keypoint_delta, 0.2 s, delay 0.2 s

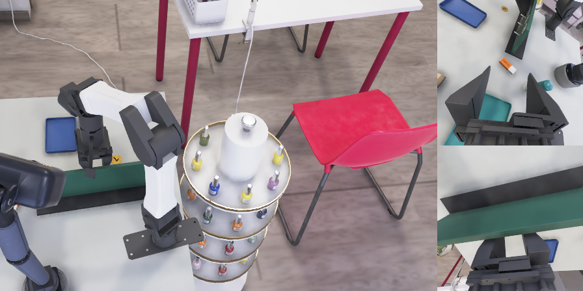R -163 1183 762, 2 100 -10, -97 0 -25, 31. L -431 1145 688, 79 56 24, 40 -18 -90, 75. Camera 2046, 10 80 60, 99 -13 0

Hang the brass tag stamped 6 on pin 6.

R498500507498499495507500496 L500500500
